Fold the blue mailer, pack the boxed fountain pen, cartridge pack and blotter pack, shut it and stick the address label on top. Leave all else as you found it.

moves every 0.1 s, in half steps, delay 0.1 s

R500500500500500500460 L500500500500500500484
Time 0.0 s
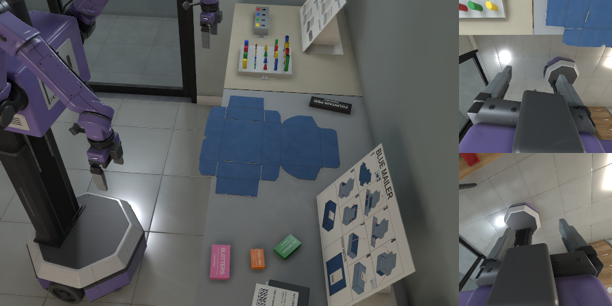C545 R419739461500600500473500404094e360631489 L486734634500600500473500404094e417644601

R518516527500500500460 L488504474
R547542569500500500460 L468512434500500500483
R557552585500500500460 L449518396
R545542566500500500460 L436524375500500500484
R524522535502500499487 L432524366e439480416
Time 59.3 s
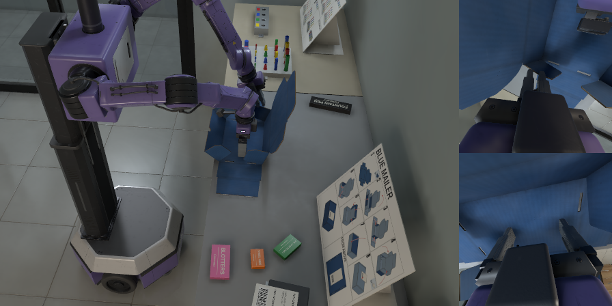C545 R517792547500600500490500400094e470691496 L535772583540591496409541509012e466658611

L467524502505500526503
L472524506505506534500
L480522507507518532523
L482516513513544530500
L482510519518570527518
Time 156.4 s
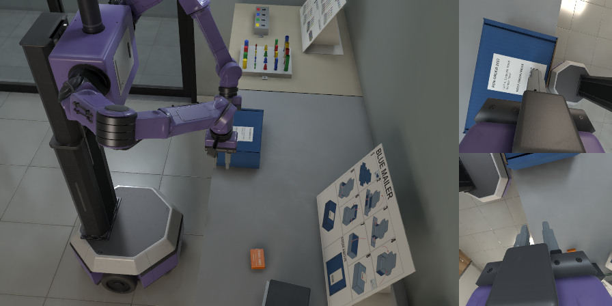C545 R497762493500600501599500489030e436677444 L502774544498587450400501506000e462659599

hold
hold
hold
L500476503
L500446510
L505428534e467450522
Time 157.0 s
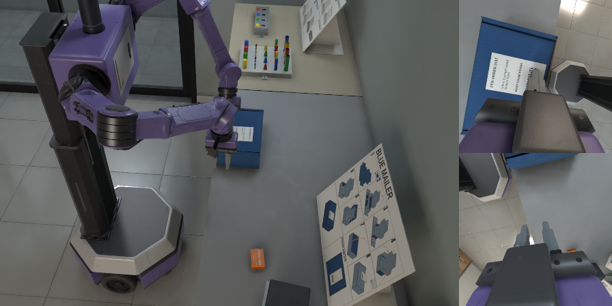C545 R498762493500600500599500489030e436677444 L502773544498587450400501506000e462658599

L509432561500500500510
L515446596500500500508
L520456623498500501504
L525460639
L524462645500500500517e485470556
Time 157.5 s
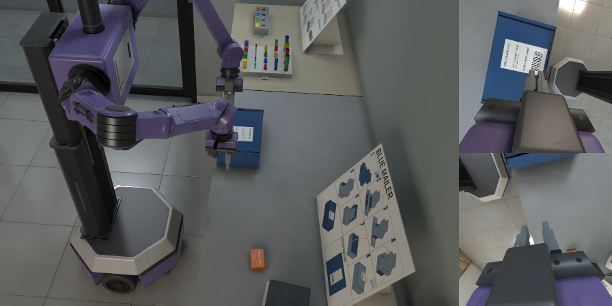C545 R497762493500600501599500489030e436677444 L504761558499586450400502506015e457650607

L524462648e481474537
L524462648501500502509e482480529
L524462648e486486518
L523464640e492492506
L518474607e496496498
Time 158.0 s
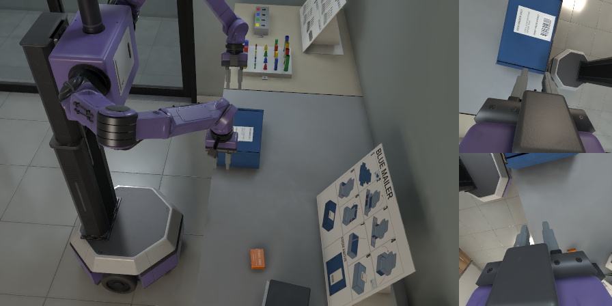C545 R497762493500600501599500489030e436677444 L509754586498586449400501505032e454645616

hold
hold
hold
L501498502
hold
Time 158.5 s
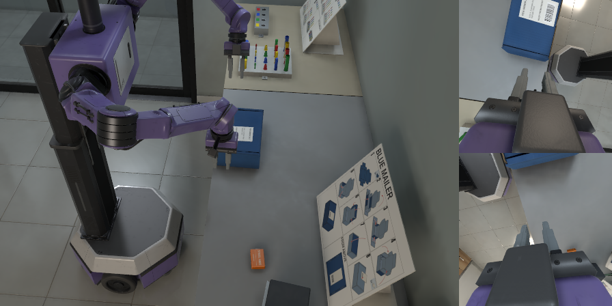C545 R498762493500600501599500489030e436676444 L511751597498586450400501505032e453644616

hold
hold
hold
hold
hold
